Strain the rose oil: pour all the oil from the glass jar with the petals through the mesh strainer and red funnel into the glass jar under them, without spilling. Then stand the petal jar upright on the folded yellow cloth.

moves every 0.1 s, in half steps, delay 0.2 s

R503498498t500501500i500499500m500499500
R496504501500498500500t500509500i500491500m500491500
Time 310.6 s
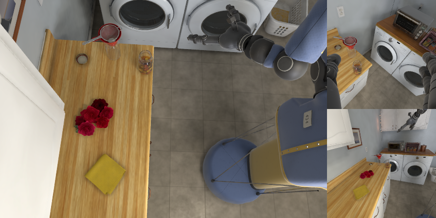C571 R560709406458553574580484558152t500408677i515590678m485590678e649592405

R485514506498494501500t500512500i500488500m500488500
R468528513497492502500t500511499i500489499m500489499
R455542519495490503500t500500501i500501500m500501500
R444552525495488503500t500507502i500495501m500495501e445536553
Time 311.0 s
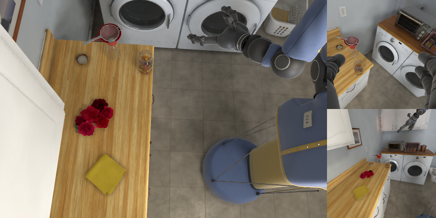C571 R557711407456554572579484560138t500419677i515579679m485579679e647593407

R436562528495488503500t500501500i500497500m500497500
R435566529497488502500i500497499m500497499e426558572
R436570528497488502500t500498499i500501500m500501500e420574588
R439572528495488503500t500509501i500493501m500493501e424584594
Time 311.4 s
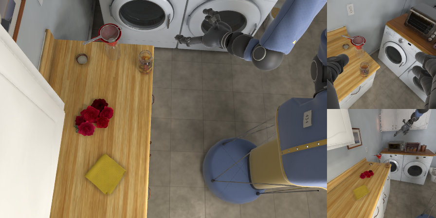C571 R542726415449556566573488567130t500422678i515575678m485575678e631604420

R439576528495490503500t500501499i500500499m500500499e428588592
R442578529495490503500t500504500i500496500m500496500e434592588
R445578526497490502500t500496499i500504499m500504499e444594583
R450580526497488502500e451596580
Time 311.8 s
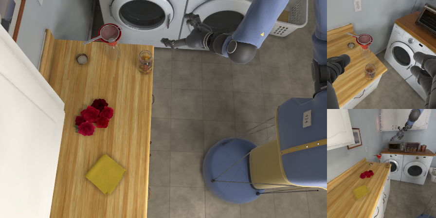C571 R530740421445557561569490572124t500426677i515573678m485573678e619616434

R451584524495488503500e460598579
R456588524495490503500i500501500m500501500e465598576
R460592523497490502500e468602573
R466592521497488502500e479598571
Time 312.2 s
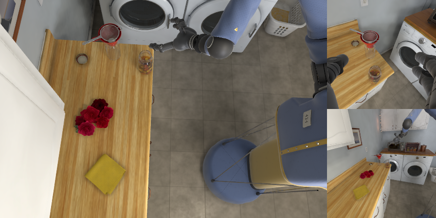C571 R517762427440559554563493577130t500423677i515575678m485575678e606639452

R472594520495488503500e488598570
R478596518495490503500e492602569
R486600515496490501500e498606570
R492602513496490501500e505602567
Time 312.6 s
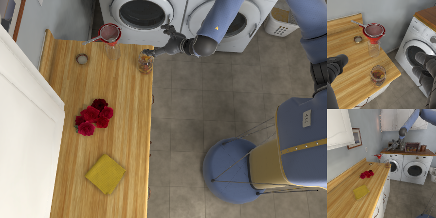C571 R510783432436560548558496581130t500423677i515575678m485575678e601658463

R500602510494490502500
R506592505494490502500e526606572
R512580504496490501500e539618580
R514562502e546614576
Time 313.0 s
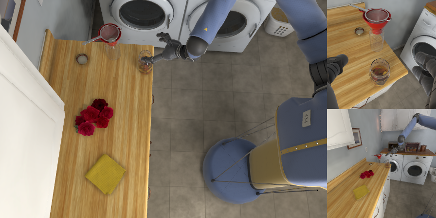C571 R509805435433561543553498585130t500423677i515575678m485575678e601678474

R513544501498494501500e545596561
R508524497e537564542
R504508495e528532527
Re518512515
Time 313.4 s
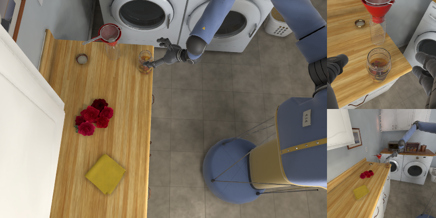C571 R511815436432562540550499587130t500423677i515575678m485575678e605694484

hold
hold
hold
R505496497
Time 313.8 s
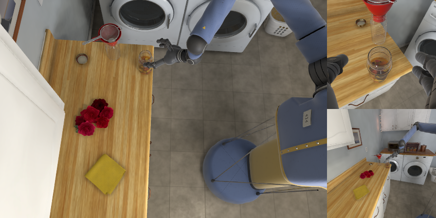C571 R511816436432562539549500587130t500423677i515575678m485575678e607697486

R505494494
hold
hold
hold
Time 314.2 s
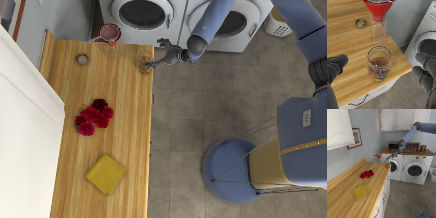C571 R511816435432562539549500587130t500423677i515575678m485575678e607697486

hold
R494510499t500504500i500497500m500497500e516530516
R485526503t500512500i500488500m500488500e518556522
R479542508t500512500i500488500m500488500e523576526
R476554507i500488500m500488500e523582523
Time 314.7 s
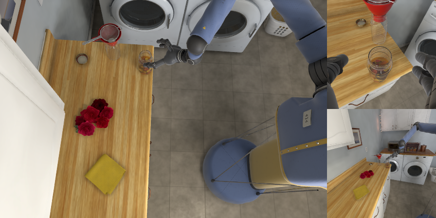C571 R510818435432562539549500587126t500425677i515574678m485574678e608702487

R479564508t500504500i500495500m500495500e523588523
R482570505500498503500t500504500i500495500m500495500e525582522
R485574503t500506500i500496500m500496500e515562511
R490574502t500501500i500494500m500494500e509554509
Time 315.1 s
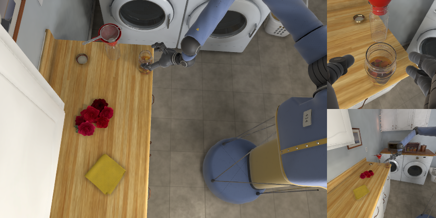C571 R505829438432562540550499587103t500435677i515561678m485561678e609715490

R490564502i500499500m500499500e511550505
R492558503t500502500i500497500m500497500e504538502
R492546503t500511500i500492500m500492500e496520498
R493536500t500503500i500501500m500501500
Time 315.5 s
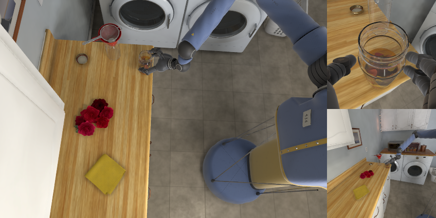C571 R502845439432562539549499587096t500438677i515557678m485557678e610728490

R494522499
R497514500
hold
hold
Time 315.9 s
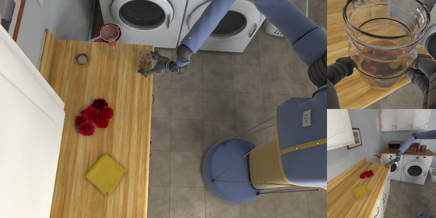C571 R500854440431561539549500587091t500442677i515556678m485556678e608731489

R502496496
hold
hold
hold
Rt500504500i500495500m500495500
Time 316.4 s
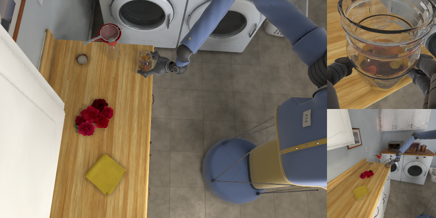C571 R500855440431561539549500587093t500442677i515557678m485557678e608731489

hold
Ri500495500m500495500
Rt500504500i500495500m500495500
Rt500504500i500495500m500499500
Rt500504500i500495500m500501500
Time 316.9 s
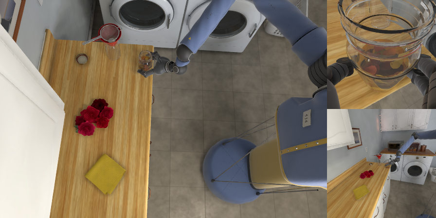C571 R500855440431561539549500587084t500446677i515552678m485553678e608731489

Rt500504500i500495500m500501500
Ri500498500m500497500
Rt500511498i500491499m500490499
Rt500519497i500484498m500483499
Rt500522496i500482497m500482498
Rt500523496i500480497m500480498
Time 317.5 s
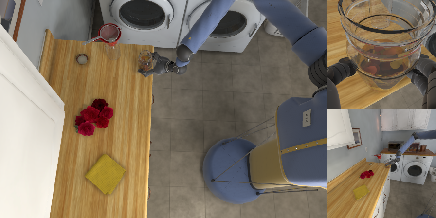C571 R500855440431561539549500587078t500450677i515549678m485552678e608731489

R503494498
R503492498
R502484496m500481498
R500472497
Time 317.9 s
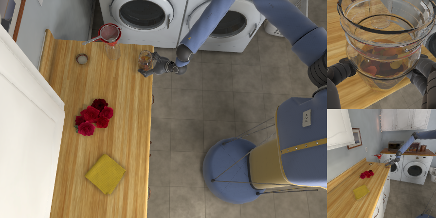C571 R500855440431562539549500587076t500451676i515547678m485551678e608731489

R499456496
R497444495
R490430492500502500500
R482422488500504500500
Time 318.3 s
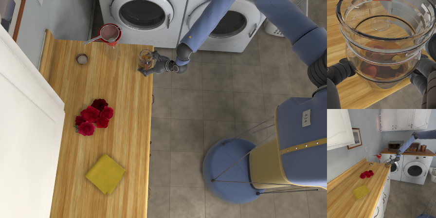C571 R500850440431562538549500587076t500451676i515547678m485551678e610729490

R467422481500504500500
R448424475500506500500
R436430472494508499500
R428440467487508499500e454478466
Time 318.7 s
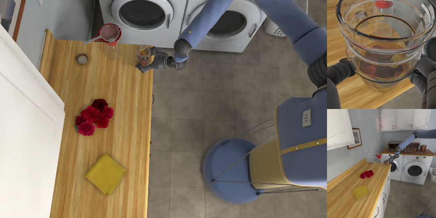C571 R495837438432562539550500587076t500451676i515547678m485551678e608726489

R424450468480508502500e464480474
R424456468471508503500
R424464468466508504500
R426470471466506504500
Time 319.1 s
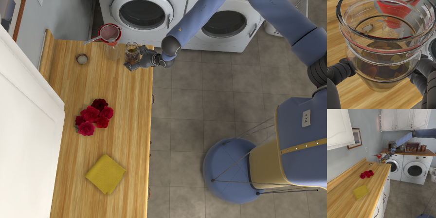C571 R477825432434566536555511583076t500451676i515547678m485551678e597722482

R424474468467504506500
R420476466467504506500
R423478466472502505500e476510480
R432482469479500505500e473508480
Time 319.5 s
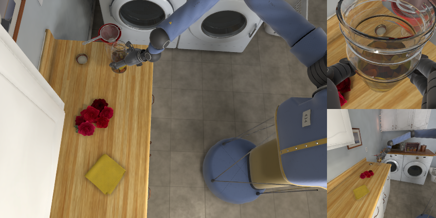C571 R462821427434571524559529575076t500451676i515547678m485551678e595723480

R448486475486500505500e476508480
R464492484
R478490489497500502500
R493492493
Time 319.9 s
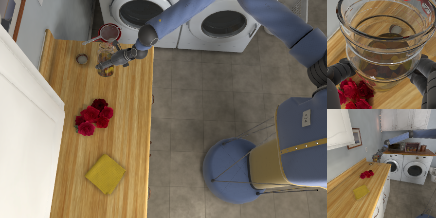C571 R447819420432572514559543568076t500451676i515547678m485551678e589724475

hold
hold
hold
hold
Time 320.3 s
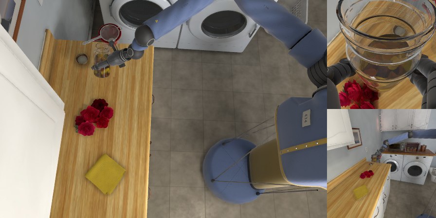C571 R444819419432572513559544568076t500451676i515547678m485551678e587724473

hold
hold
R503490498
hold
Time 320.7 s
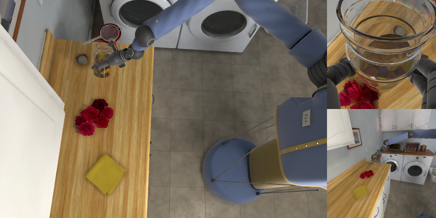C571 R443819419432572513559544568076t500451676i515547678m485551678e587724473

hold
hold
hold
hold
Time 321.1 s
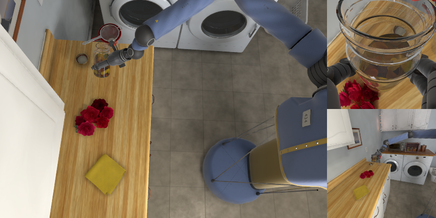C571 R443818419432572513559544568076t500451676i515547678m485551678e587724473

hold
hold
hold
hold
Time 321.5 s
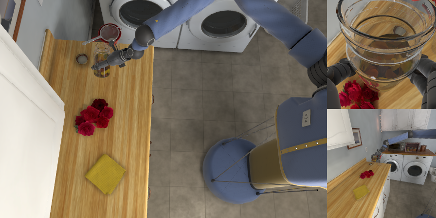C571 R443818419432572513559544568076t500451676i515547678m485551678e587724473

hold
hold
hold
hold
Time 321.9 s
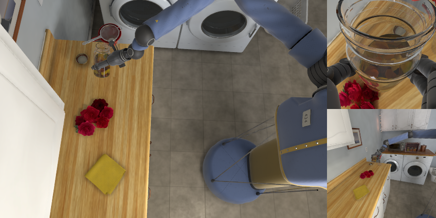C571 R443818419432572513559544568076t500451676i515547678m485551678e587724473

hold
hold
hold
hold
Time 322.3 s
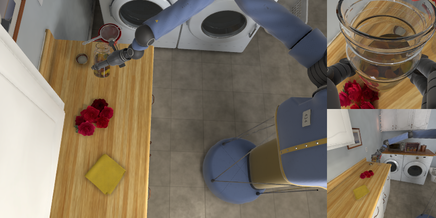C571 R443818419432572513559544568076t500451676i515547678m485551678e587724473

hold
hold
hold
hold
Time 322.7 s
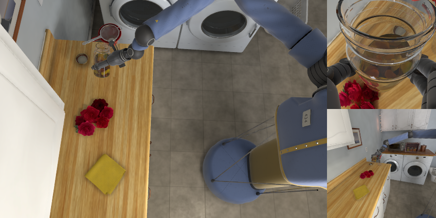C571 R443818419432572513559544568076t500451676i515547678m485551678e587724473

hold
hold
hold
hold
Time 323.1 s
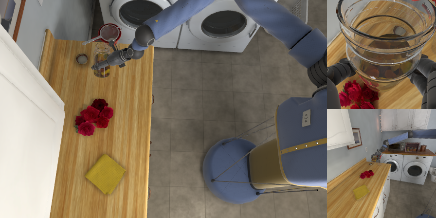C571 R443818419432572513559544568076t500451676i515547678m485551678e587724473

hold
hold
hold
hold
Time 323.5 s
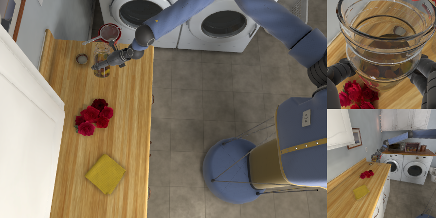C571 R443818419432572513559544568076t500451676i515547678m485551678e587724473

hold
hold
hold
hold
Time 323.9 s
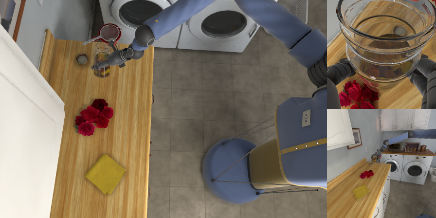C571 R443818419432572513559544568076t500451676i515547678m485551678e587724473

hold
hold
hold
hold
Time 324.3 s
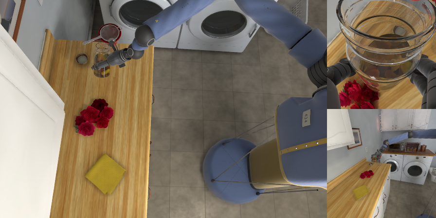C571 R443818419432572513559544568076t500451676i515547678m485551678e587724473

hold
hold
hold
hold
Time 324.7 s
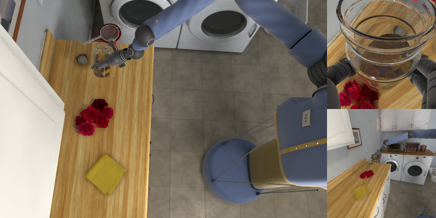C571 R443818419432572513559544568076t500451676i515547678m485551678e587724473

hold
hold
hold
hold
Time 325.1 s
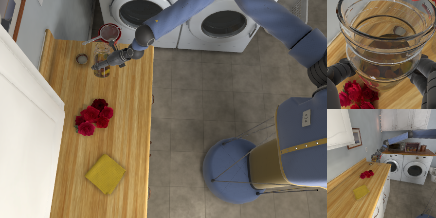C571 R443818419432572513559544568076t500451676i515547678m485551678e587724473

hold
hold
hold
hold
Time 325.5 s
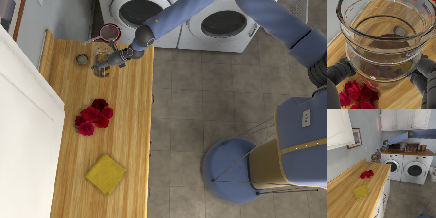C571 R443818419432572513559544568076t500451676i515547678m485551678e587724473

hold
hold
R505486507491500501500
R508478519482500503500
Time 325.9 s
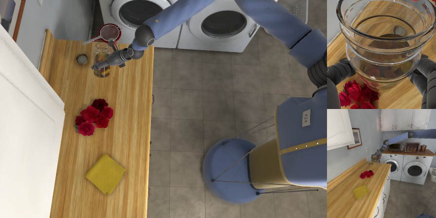C571 R443818419432572513559544568076t500451676i515547678m485551678e587724473

R511468534475500506500
R513464540467500506500
R513464540465498505500
R511466534463498506500
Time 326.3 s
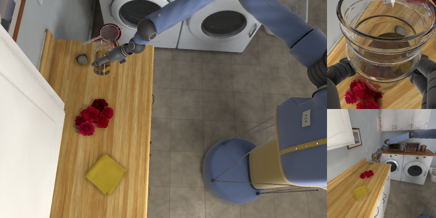C571 R444815424430571503558555560076t500451676i515547678m485551678e597726481

R510468528463500506500
R509470523466500507500
R507472517469498507500
R507472510472498505500
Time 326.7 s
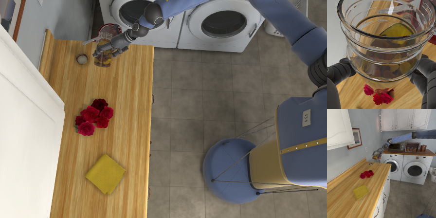C571 R446810431427566484555571543076t500451676i515548678m485551678e608729489

R506474505475500506500
R506476501478500503500
R506482501482500503500
R502484499485500503500
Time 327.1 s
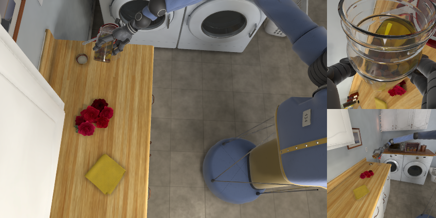C571 R447805433425559471552581528075t500452676i515548678m485552678e614732493

R503488498488500504500
R503488498490500502500
R504488499491500501500
R504488499494500502500
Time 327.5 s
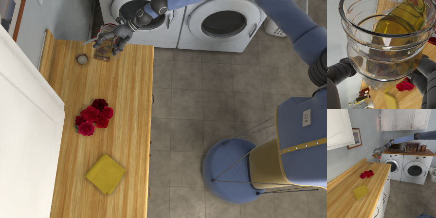C571 R447803433424554465551584519075t500452676i515548678m485552678e616734494

R504490499494500502500
R504492499494500502500e497500500
R504492499496500501500e493500497
R503488498496498501500
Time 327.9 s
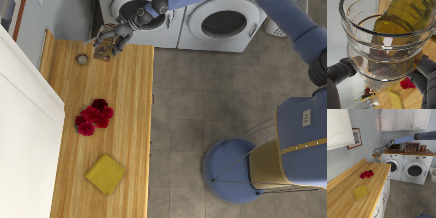C571 R447802433423551462550585514075t500452676i515548678m485552678e617734494

hold
R503494498496500501500
R503490498
R504490499496500501500
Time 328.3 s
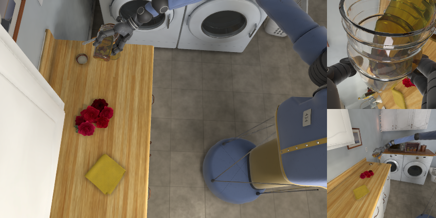C571 R447802433423550460550586512075t500452676i515548678m485552678e618735494

R503490498496500501500
R503492498496500501500
R503490498497500502500
R504490499497500502500
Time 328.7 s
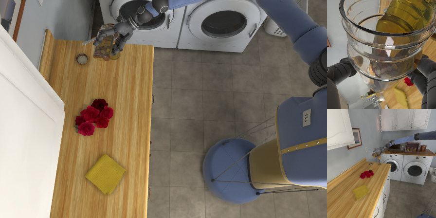C571 R447801433423548458549587508075t500452676i515548678m485552678e618735495

R504490499496500501500
R503490498496500501500
R503492498496500501500
R503492498496500501500
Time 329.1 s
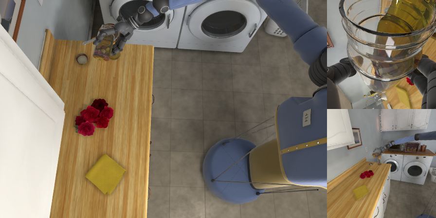C571 R447801434422546457548587505075t500452676i515548678m485552678e619736495

R503492500496500501500
R503490500496500501500
R504490499496500501500
R503490498496500501500
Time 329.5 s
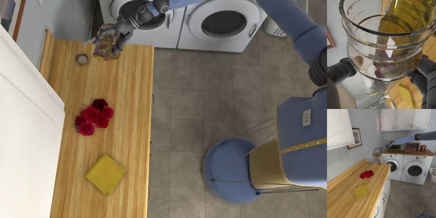C571 R447800434422544455548588502075t500452676i515548678m485552678e620737495

R503492498496500501500
R502492499496500501500
R503492500497500502500
R504492499497500502500
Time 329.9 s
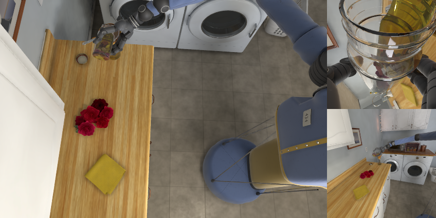C571 R447800434422542454548588499075t500452676i515548678m485552678e620737495

R506492498496500501500
R504490499496500501500
R503490500496500501500
R502492499496500501500
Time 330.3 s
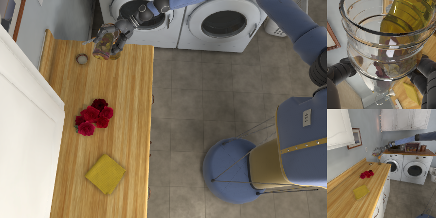C571 R447799434422539452547588495075t500452676i515548678m485552678e621738496

R503492498496500501500
R504492499496500501500
hold
hold
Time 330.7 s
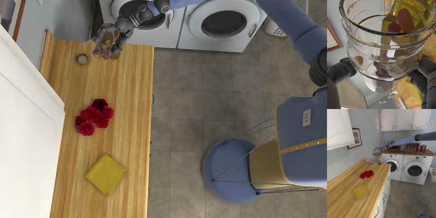C571 R447799434421537451547588493075t500452676i515548678m485552678e621739496

hold
hold
hold
R503494498498500501500
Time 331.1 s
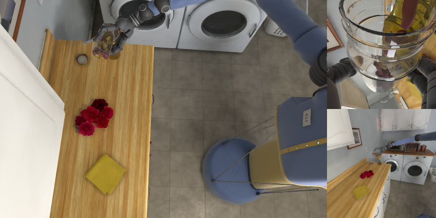C571 R447798435421537450546588491075t500452676i515548678m485552678e621739496

R503492498496500501500
R503492500494500502500
R504490502494500502500
R504490502494500502500
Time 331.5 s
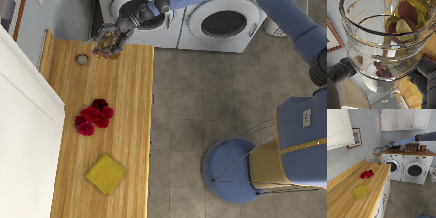C571 R447798435421535449546588489075t500452676i515548678m485552678e622740496

R504488502491500501500
R504490502490500502500
R503490505490500502500
R503488505490500502500
